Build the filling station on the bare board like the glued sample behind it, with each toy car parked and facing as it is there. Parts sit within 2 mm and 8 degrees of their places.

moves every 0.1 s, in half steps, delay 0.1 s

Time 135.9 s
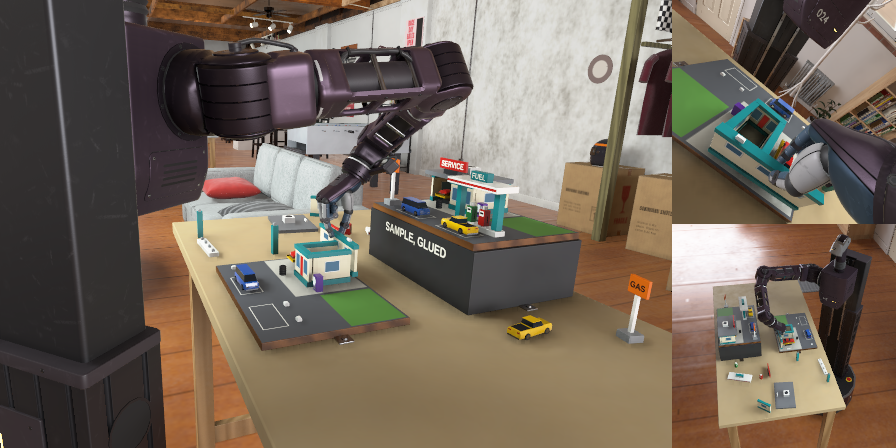C514 R502563483503600494408500462002t513528604i514548606m505538553r491536547l482535543e538490442

R498510501
R498508501
R497506499
R496506498
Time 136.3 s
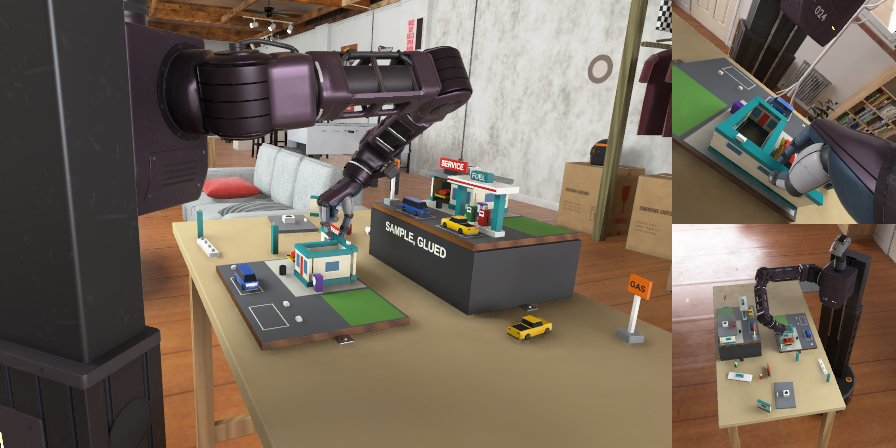C514 R502565483502600493407499463002t513528604i514548606m505538553r491536547l482535543e538492442

R496506498
R497504499
hold
hold
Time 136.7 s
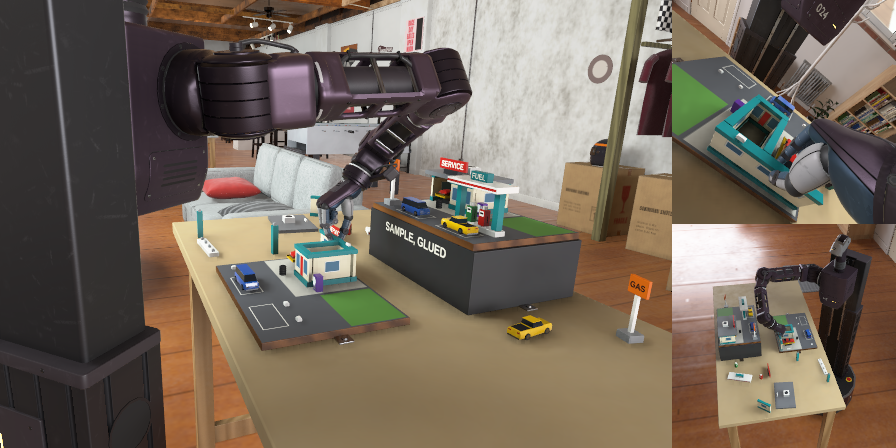C514 R502566483502600493407499462002t513528604i514547606m505538553r491536547l482535543e538492442

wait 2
Rt501506498i501494498
Rt499500500i500499500
Rt500498500i500502500
Rt500496500i499504500
Rt500490500i499513499m500500502r500500501l500500501
Rt500487500i499516499m500500503r500497503l501498502
Rt500492500i500512500m500500504r500498505l500498504
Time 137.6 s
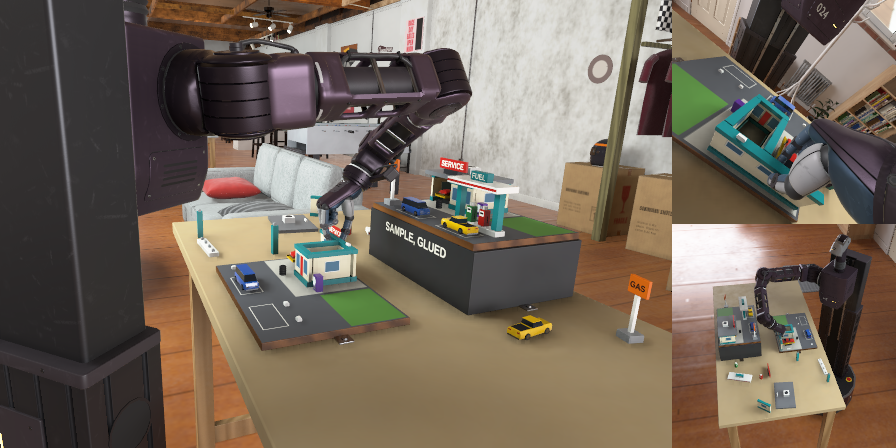C514 R502566483502600493407499462010t513523604i513553606m505538553r491536547l482535543e538493442

Ri500505500m500500505r500499503l500499503
Rm500500505r500500502l500500502
Rm500499504r500500502l500501503
R497492499m500499503
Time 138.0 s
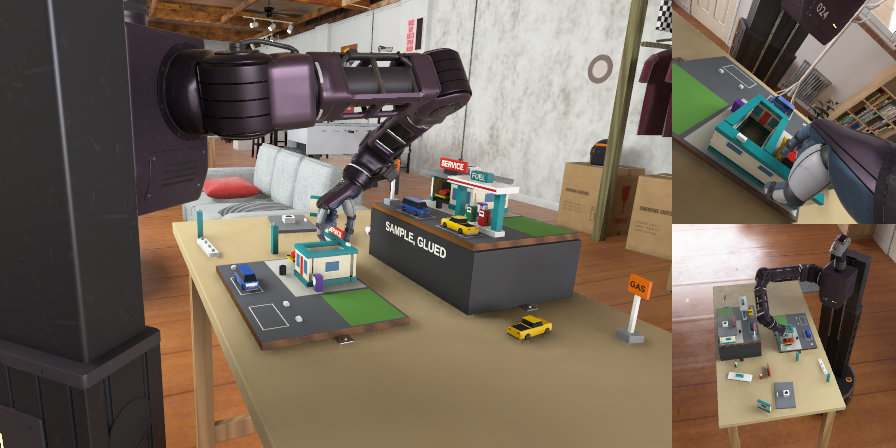C514 R502566483502600493407499462023t513515604i513564605m505538559r491534551l482533547e538493442

R497476499r500500502l501500501
R494464501r500500502l501500501e500478496
R488462502e497476499
R469468511r500500502l500500501e492480509
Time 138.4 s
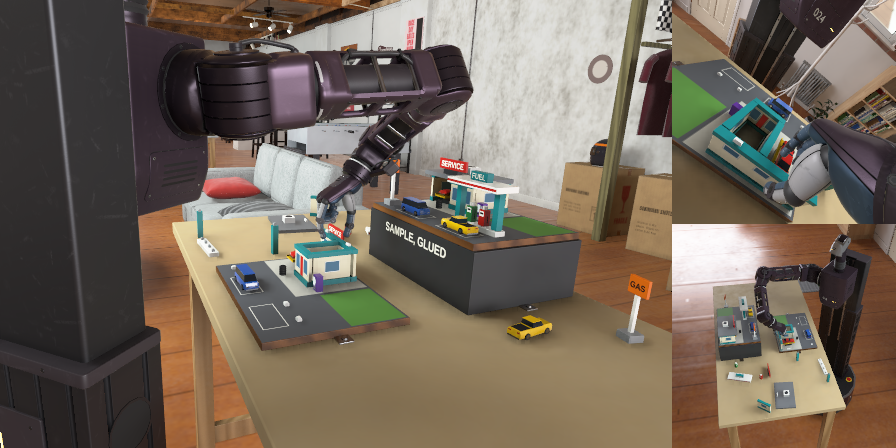C514 R502563483502600493407499462023t513515604i513564605m505536562r492534554l482533549e538491442

R446478522l500499501e481484527
R422486533502498499500
R404492541503498501500
R391494544503496501500
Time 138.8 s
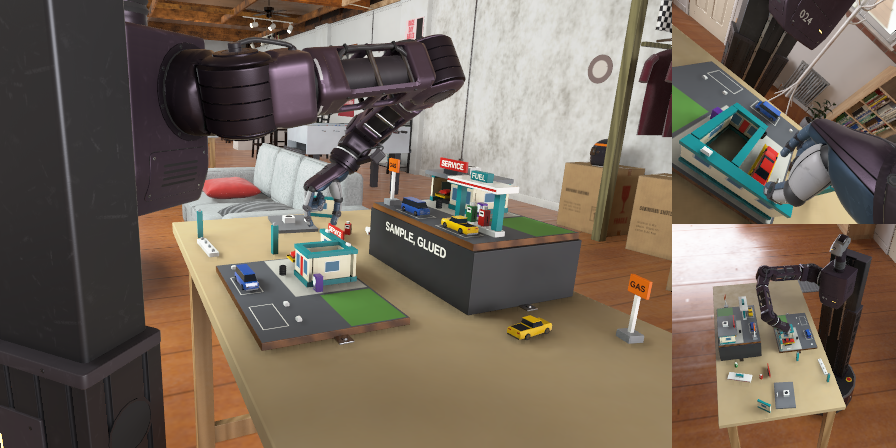C514 R493558487502600493407500462023t513515604i513564605m505536562r492533556l482533550e534487447

R384496548504496502500
R383498548505494501500
R383498548505496501500
R383500548505496501500
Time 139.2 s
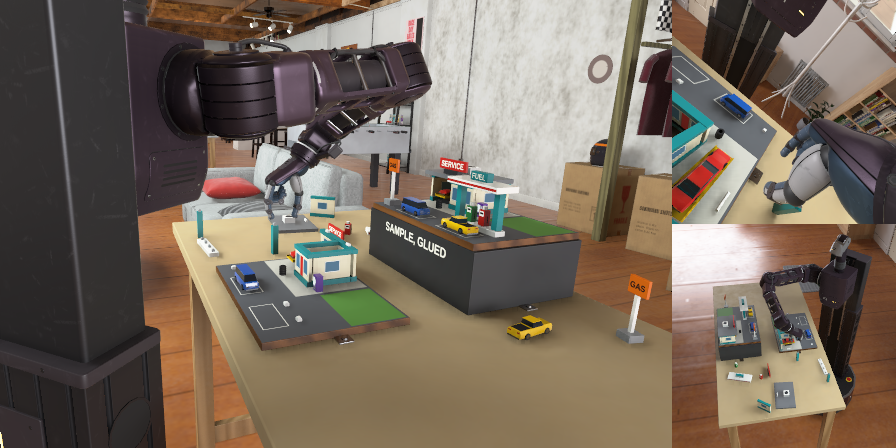C514 R472557496502600495409500459023t513515604i513564605m505536562r492533556l482533550e524489460

R383502548504496502500
R383508546504494502500
R384514548505494501500
R393524543505496501500
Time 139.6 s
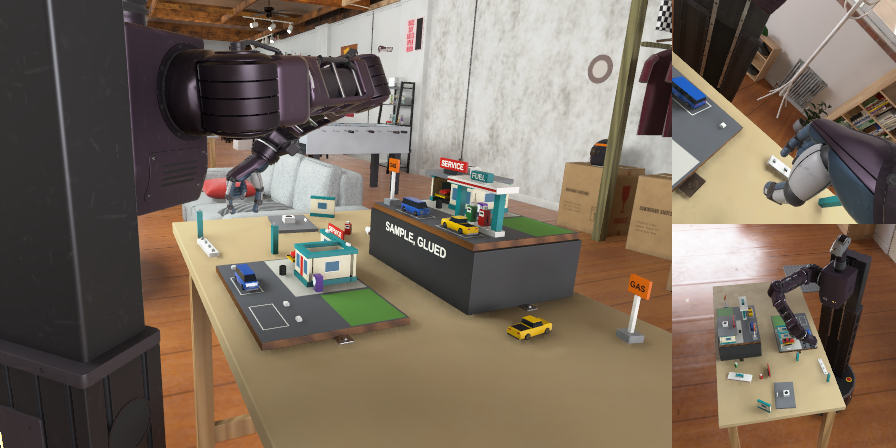C514 R450558506501600497410500457023t513515604i513564605m505536562r492533556l482533550e508493472

R408534536505498501500
R434540526504498502500
R463540516
R483532507e480536505
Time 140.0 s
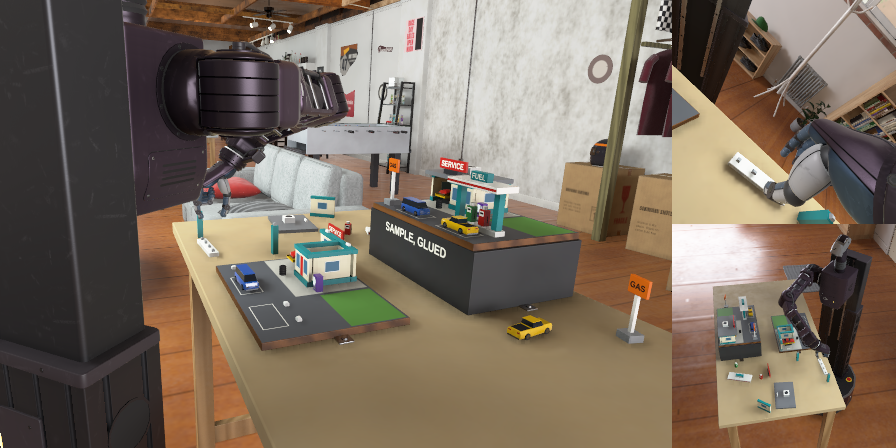C514 R432564514500600500411500454023t513515604i513564605m505536562r492533556l482533550e492501479

R494520501e492530502
R496510498e498520501
Re503510498
hold
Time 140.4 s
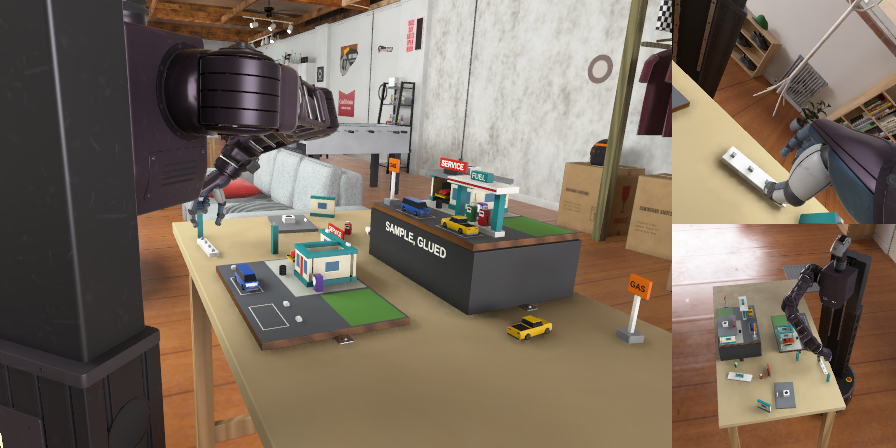C514 R430568515500600500411500454023t513515604i513564605m505536562r492533556l482533550e489506479

hold
hold
R499524498e494524501
R499548498e493550495
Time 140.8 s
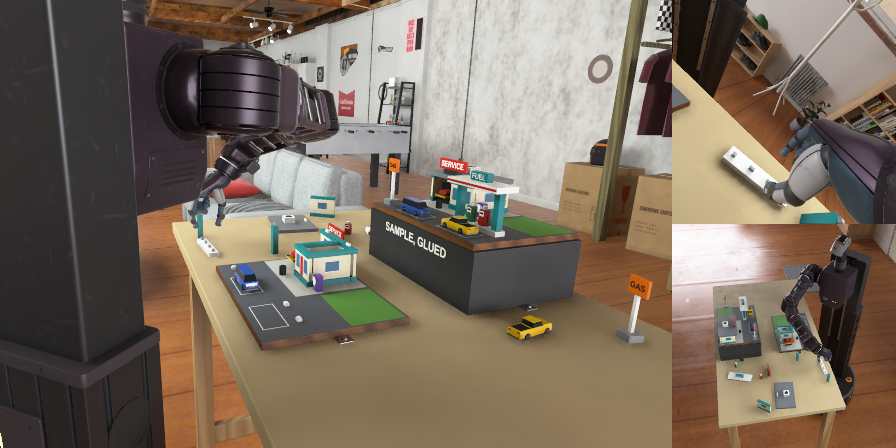C514 R430569515500600500411500454023t513515604i513564605m505536562r492533556l482533550e489507479

R499556498e488562495
R499546498e490552494
R499532498e493534495
R499522498502500499500e494526497
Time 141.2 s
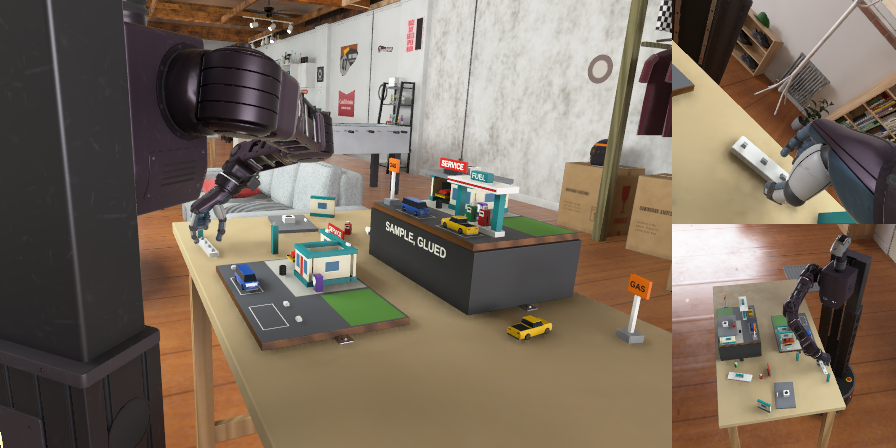C514 R430579515500600500411500454023t513515604i513564605m505536562r492533556l482533550e488516478

R499512498
R499508498
hold
hold
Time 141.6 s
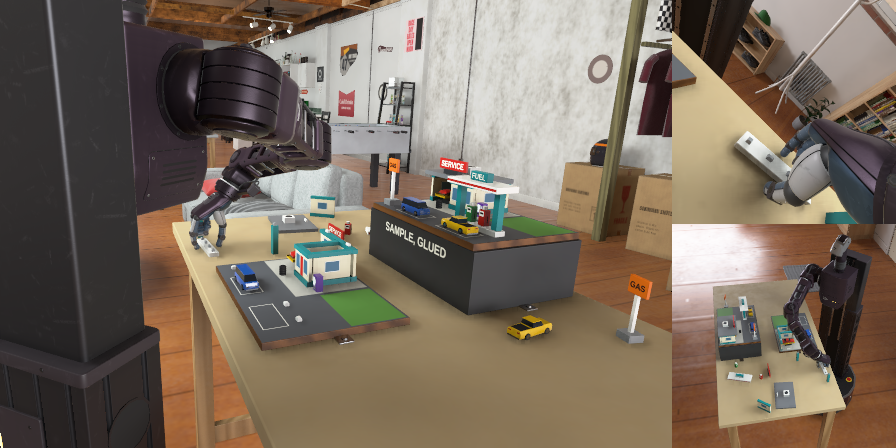C514 R430581515500600500411500454023t513515604i513564605m505536562r492533556l482533550e487520477

hold
Rt500505500i500496500
hold
Ri500496500
Rt500504500i500496500
Ri500496500
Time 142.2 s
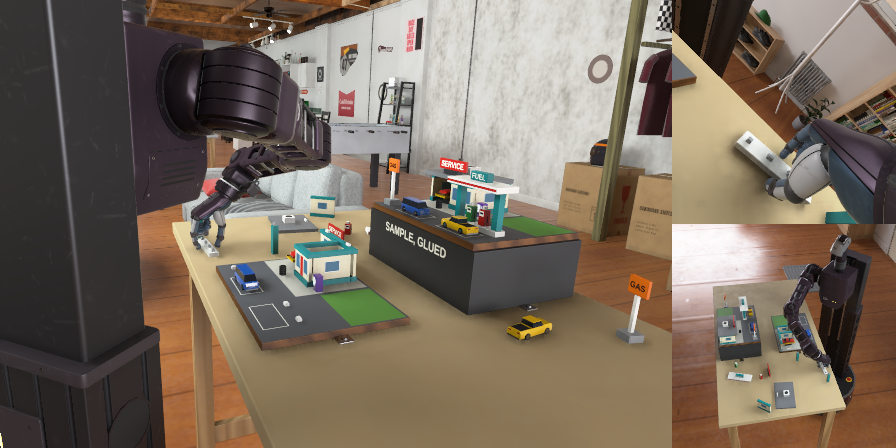C514 R430581515500600500411500454017t513519604i513560605m505536562r492533556l482533550e487520477

Rt500503500i500496500
Rt500504500i500496500
Ri500496500
Rt500504500i500496500
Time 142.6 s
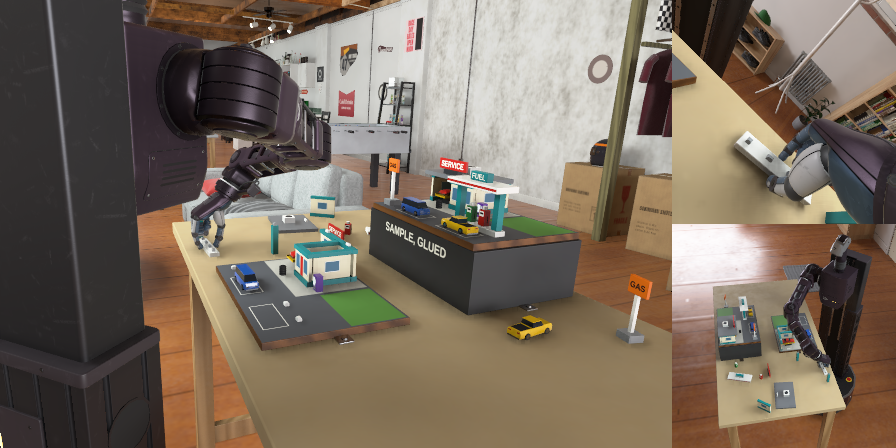C514 R430581515500600500411500454011t513523604i513556605m505536562r492533556l482533550e487520477

Rt500502499i500497499
Rt500507498i501493498m500500499r500501498l500500498
Rt501511496i502489496m500500497r500500497l501500498
R499490498t501511497
R499474498t501511497i501489497m500500497r500500498l501501498
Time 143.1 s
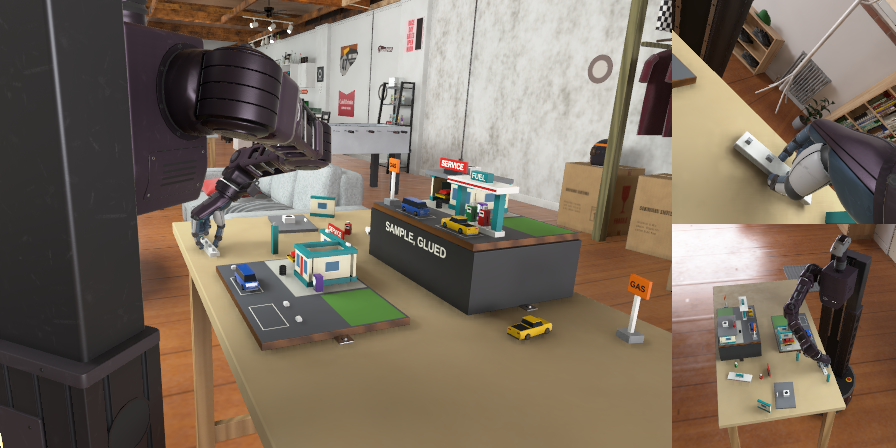C514 R430581515500600500411500454009t513524604i513554605m505537561r492534554l482533549e487520477

R501452493500498500500m500500497r500500498
R504438484500496500500r500500498l500500498
R515432466500490500500m500500497r500500498l500500498
R529432442499484498500e564454487
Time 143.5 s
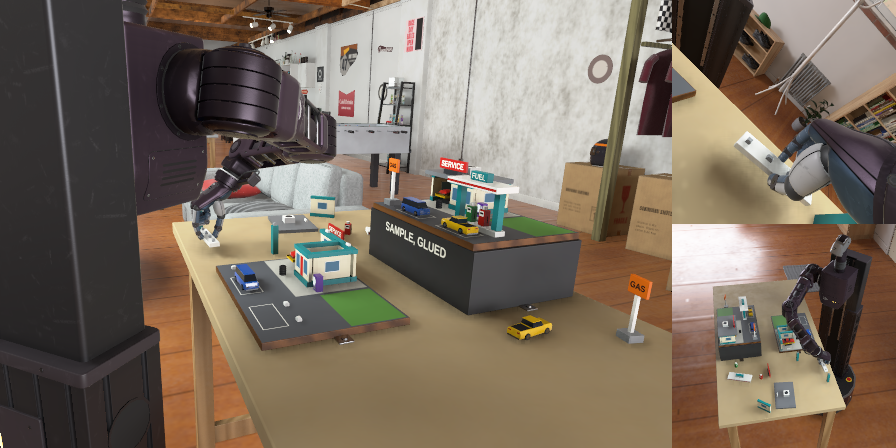C514 R430574514500600501412500453009t513524604i513554605m505537557r492534552l482533547e490516478

R543442418499478498500m500500498r500500498l500500498e575440482
R554458400500474500500m500500498r500500498e586450469
R558474388498474501500e587470459
R561486385497472499500e582484453
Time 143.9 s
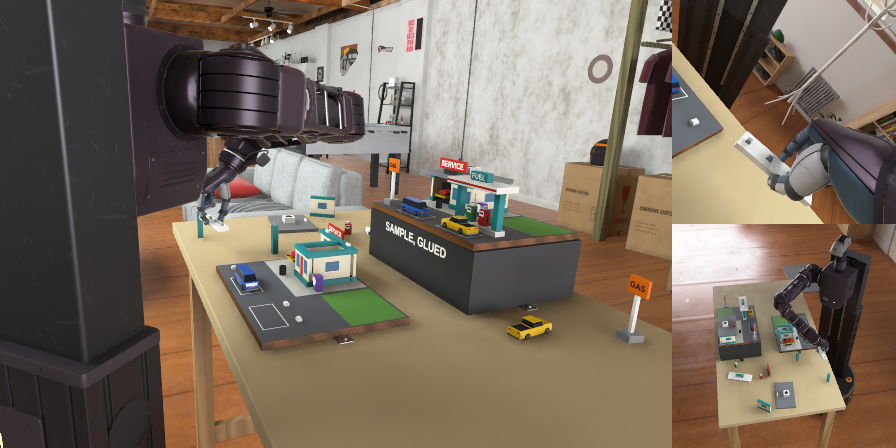C514 R438563500501600501419501442009t513524604i513554605m506537554r492534549l482533544e504506474

R561496385497472499500m500501499r500501499l500501499e573486454
R560502387497472499500
R556504392497474499500
R550504402497476499500e554492453
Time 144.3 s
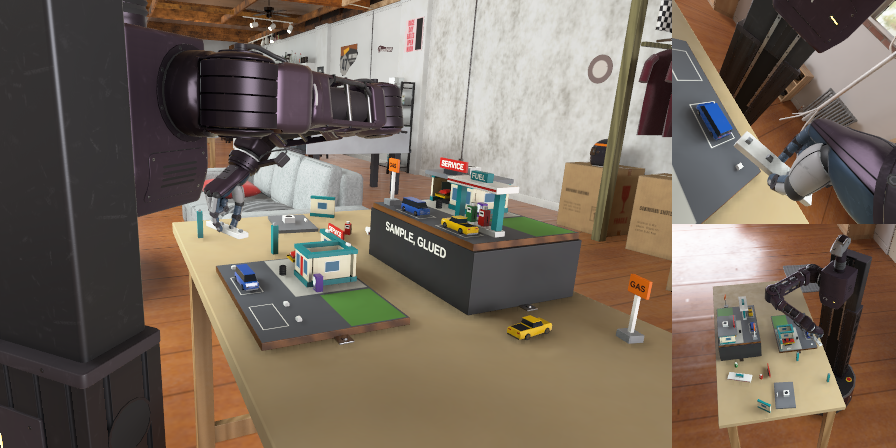C514 R450561479500600501430501428009t513524604i513554605m506537553r492534548l482534543e519503465

R541508419498482501500r500501499l500501499e540484461
R532510436498488501500e529480470
R520510459
R509506479499498498500
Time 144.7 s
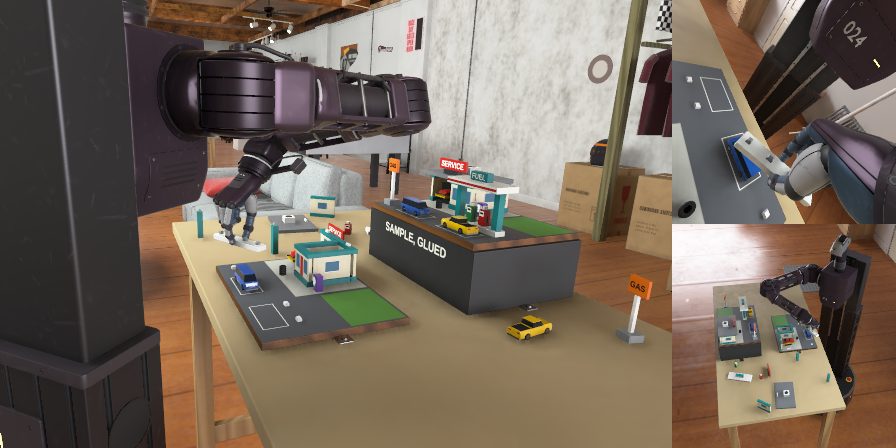C514 R458562462499600501440501420009t513524604i513554605m506538553r492535547l482535543e528501457

hold
hold
hold
hold
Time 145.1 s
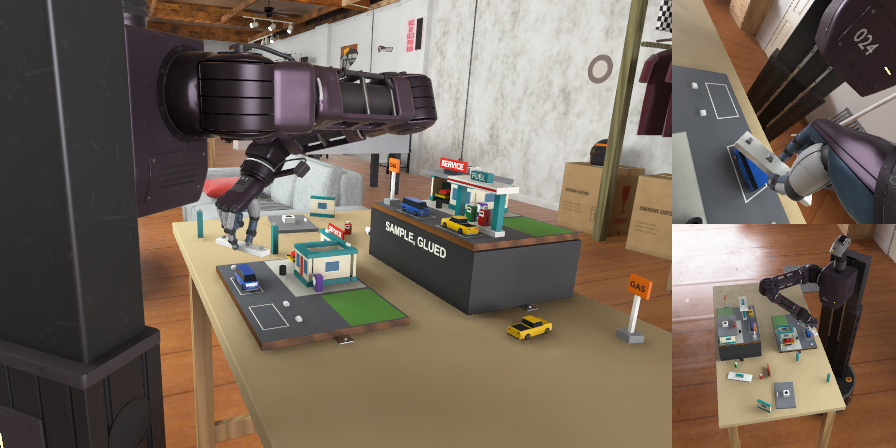C514 R460563460500600501440501420009t513524604i513554605m506538553r492535547l482535542e529500455

hold
R498502501
hold
hold
hold
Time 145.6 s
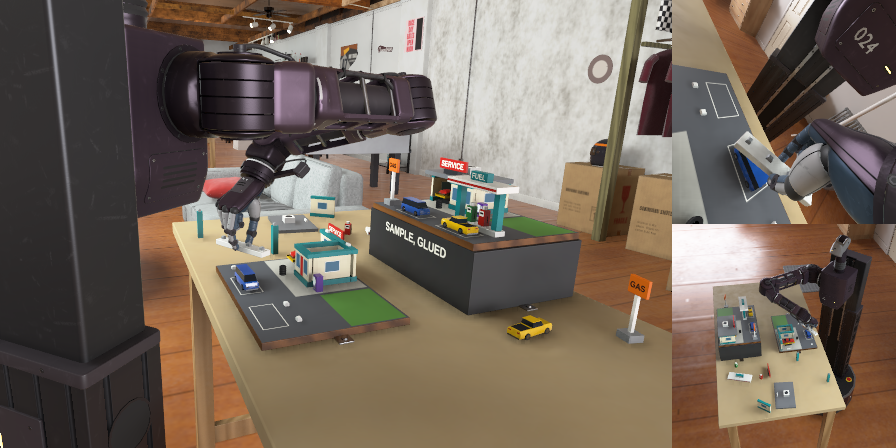C514 R460563460500600501440501420009t513524604i513554605m506538553r492535547l482535542e529501455

B500500499
B499499492
B498498480
B497497465
B496496451
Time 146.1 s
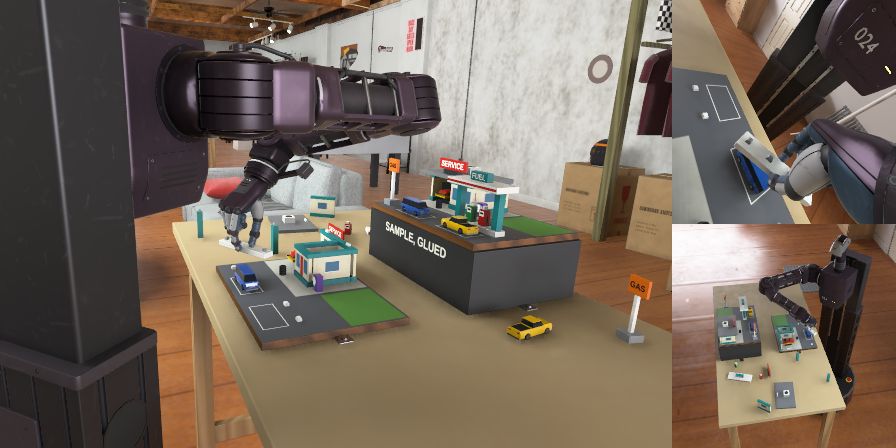C514 R462563458500600500437500422009t513524604i513554605m506538553r492535547l482535542e530501452

B495494439
B494494431
B493493427
B493493424
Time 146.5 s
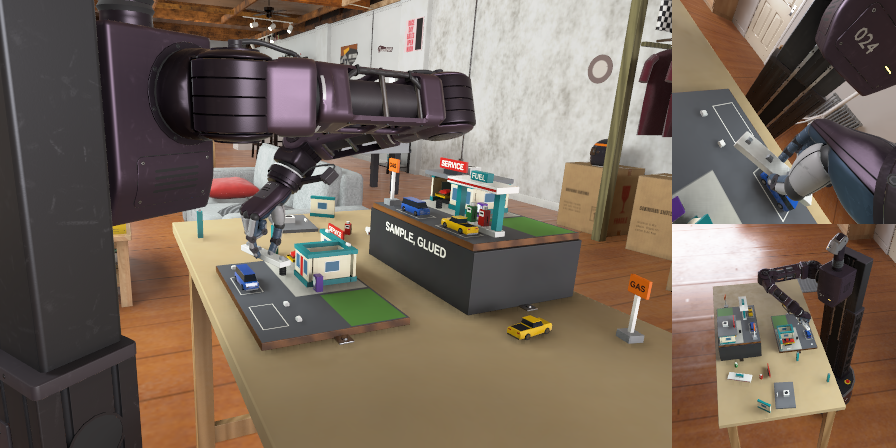C514 R473563448500600501424500435009t513524604i513554605m506538553r492535547l482535542e538501432

B494494427
B494494431
B494495439
B495495450
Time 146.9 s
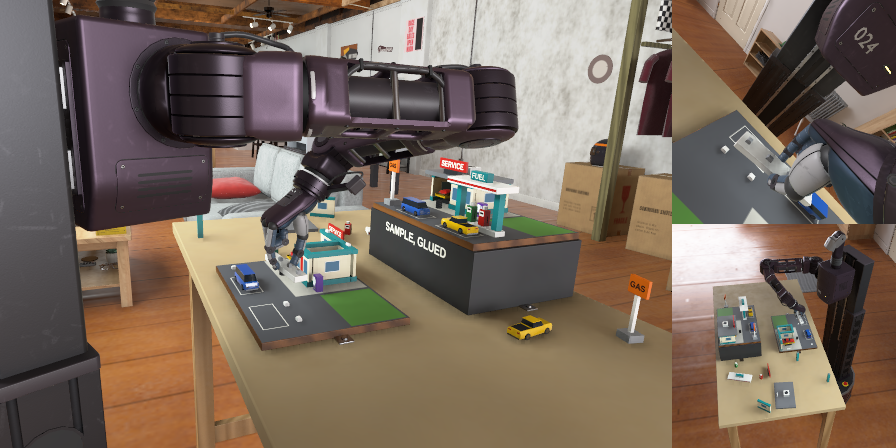C514 R482563434500600501412501452009t513524604i513554605m506538553r492535547l482535542e543501404

B497497463
B499498477
hold
hold
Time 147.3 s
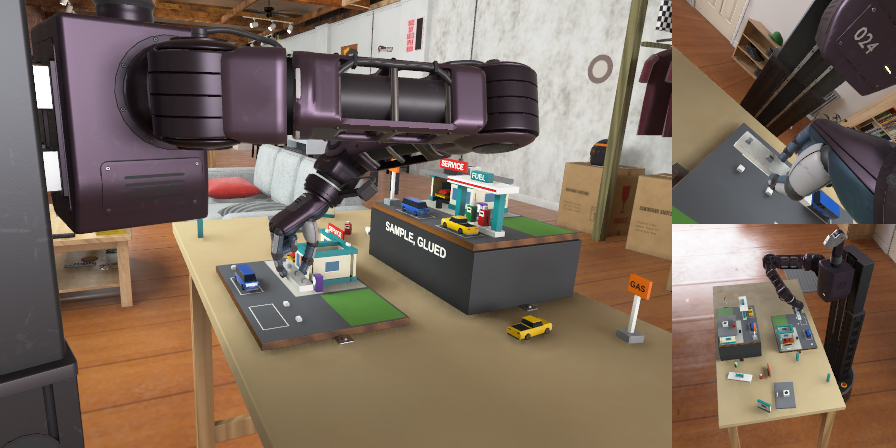C514 R486563426500600501408501461009t513524604i513554605m506538553r492535547l482535542e543501388

hold
Rt500511497r499501500
hold
hold
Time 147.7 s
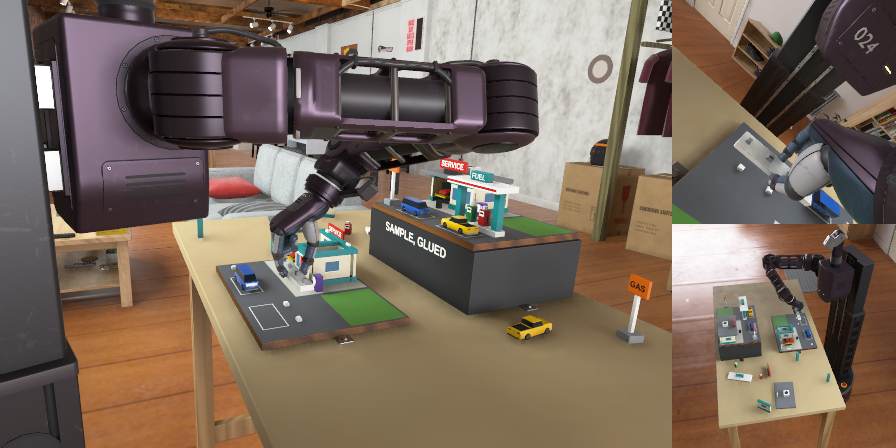C514 R486563427500600500408501460009t513524604i513554605m506538553r491536547l482535542e543501388

hold
R497524502
R498546504
R498552504
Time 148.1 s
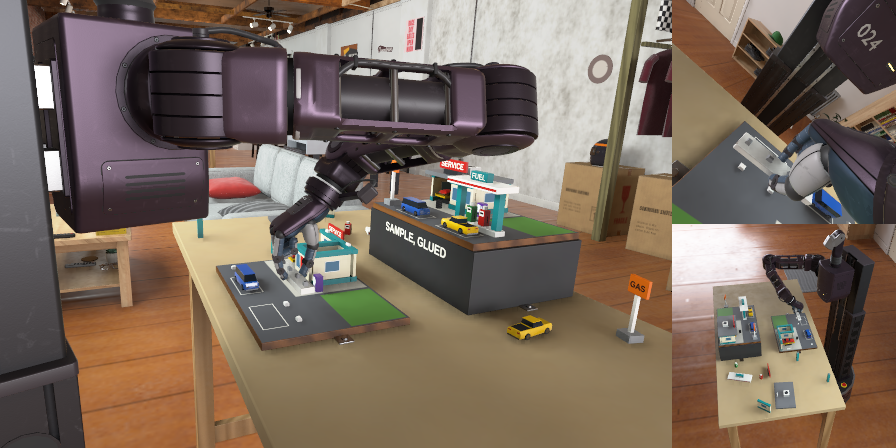C514 R486566427500600500408501461009t512524604i513554605m506538553r491536547l481535542e543501388

R499538503
R498524501
R497514499
R496508500
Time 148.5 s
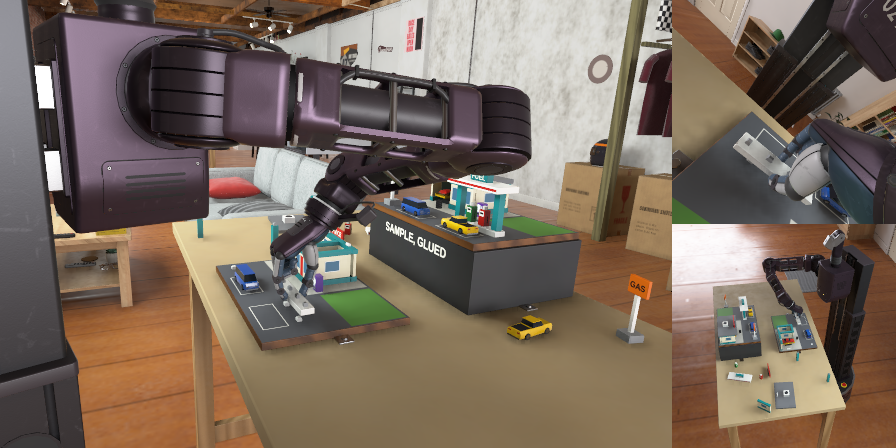C514 R486573427500600500408500460009t512524604i513554605m506538553r491536547l481535542e543507389

R498506501
R498504501
R498502501
hold
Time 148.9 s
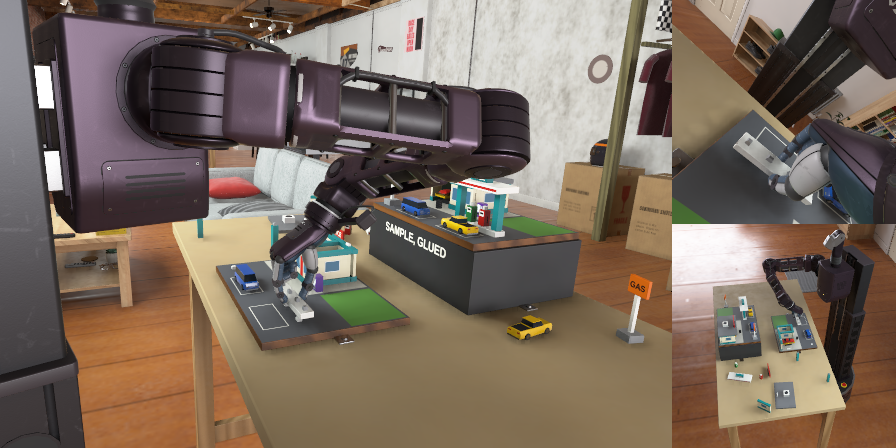C514 R486574427500600500408501460009t512524604i513554605m506538553r491536547l481535542e542508389

R498502501
hold
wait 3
R496504500
R496508500497502499500
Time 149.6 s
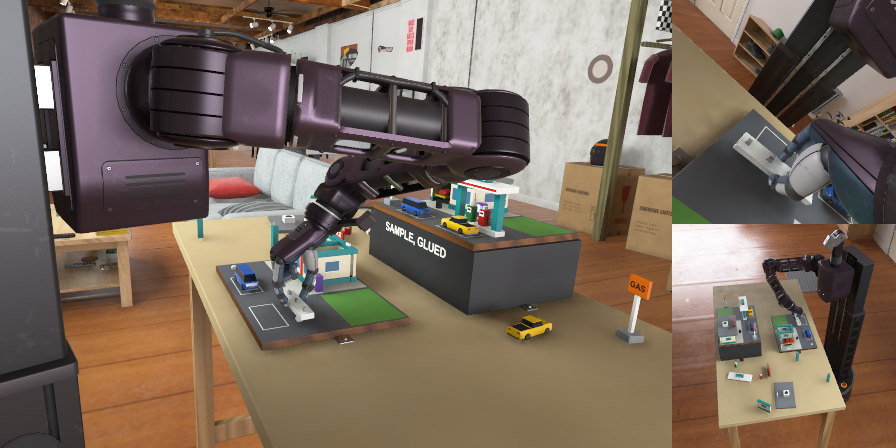C514 R486574427500600500408501460009t512524604i513554605m506538553r491536547l481535542e542508390

R496512500
R496512500
R496512500
R498512501
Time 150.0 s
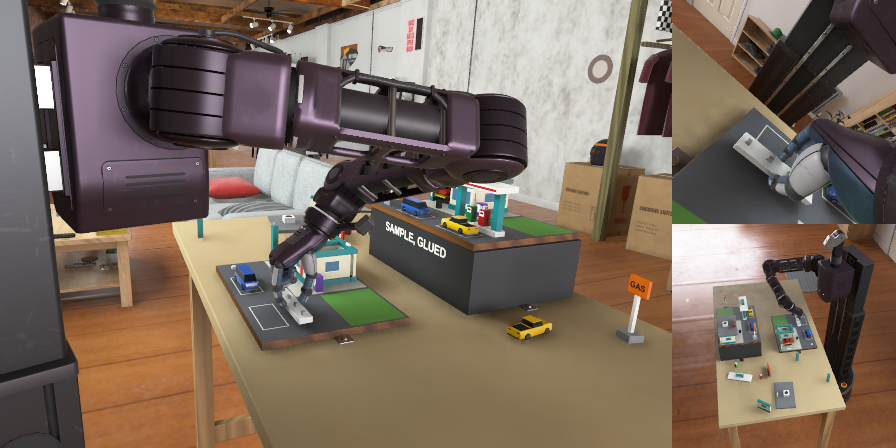C514 R485576427501600499408500461009t512524604i513554605m506538553r491536547l481535542e542509390

R498510501
R498508501e499498505
hold
hold
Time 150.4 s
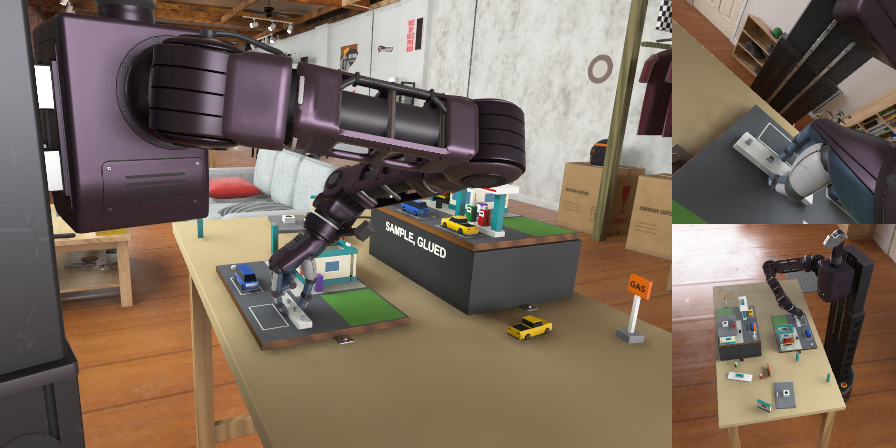C514 R485578427501600499408500461009t512524604i513554605m506538553r491536547l481535542e542510391

R498504501
hold
R498500501
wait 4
Rt502511498
hold
Rt501505499i501495499
Rt500500499i500501500
Rt500498500i500502500
Rt500496500i500504500
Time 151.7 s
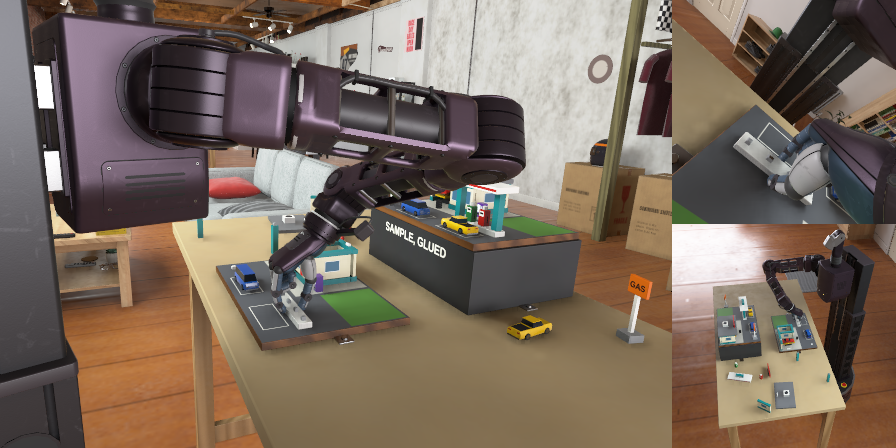C514 R485578427501600499408500461010t513523604i513554605m506538553r491536547l481535542e542510391

Rt500490500i500511500m500499503r500499502l500499502
Rt500490500i500512500m500499506r500498503
Rt500493500i500512500m500499506r500498506l501498505
Rt500498500i500508500m500500505l500500503
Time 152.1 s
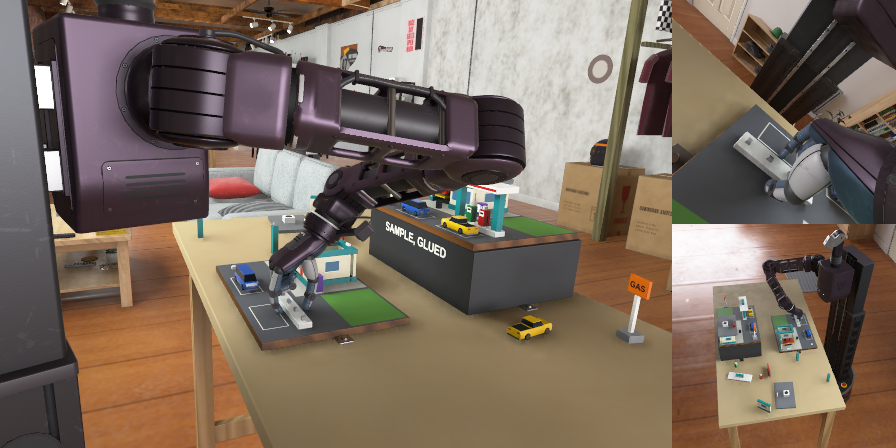C514 R485578427501600499408500461022t512515604i513563605m506537556r491535549l481534544e542510391

Rm500500504l500500502
Rr500500502l500500501
R498488501i500500499l501500501
R498472501i500499500r500500502l501500501
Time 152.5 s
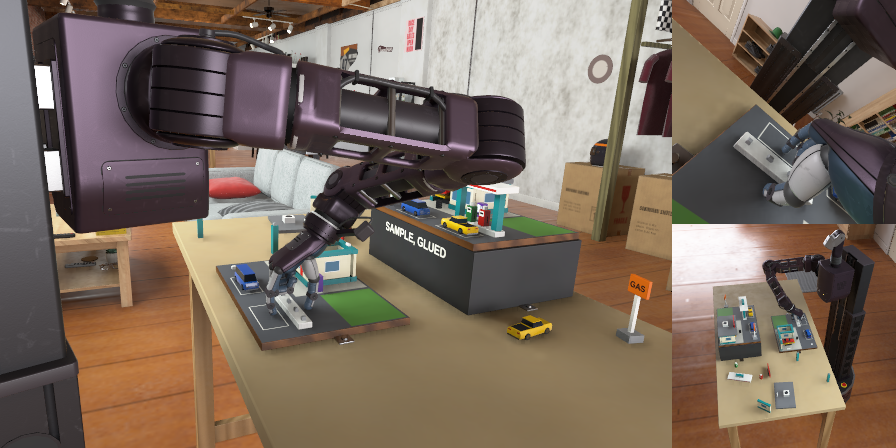C514 R485578427501600499408500461028t512513604i513571605m506536562r491534554l481534547e542510391

R500456500500502500500i500497500l500500501
R504446500500504500500i500496500l500500501
R525442500500508500500i500496500l500500501
R552440498500516500500
